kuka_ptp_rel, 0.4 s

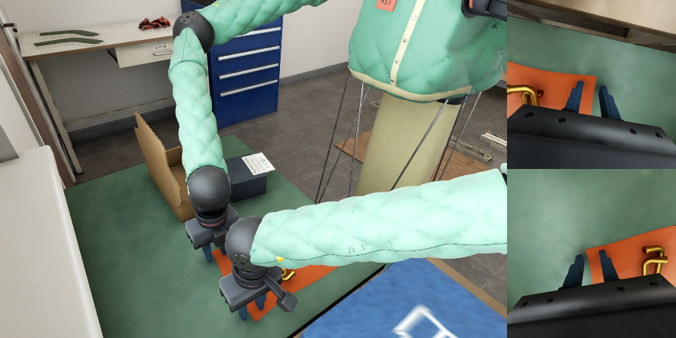R joints 75 14 -104 81 77 -71 -18, 784 88 763, 0 0 -100, -100 4 0, 29. L joints 85 40 -119 91 84 -58 -38, 790 250 763, 0 0 -100, 100 -4 0, 30. Torso joints 748. Base. Camera 974 514 1374, -45 -65 -61, -83 56 1

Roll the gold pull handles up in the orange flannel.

R: PTP_REL {A1 -0.01, A2 0.11, A3 0.10, A4 0.11, A5 -0.03, A6 0.15, A7 -0.03}
R: GRIP(0.0)
L: PTP_REL {A1 -0.01, A2 0.01, A3 0.06, A4 -0.11, A5 0.32, A6 -0.18, A7 -0.27}
L: GRIP(0.0)
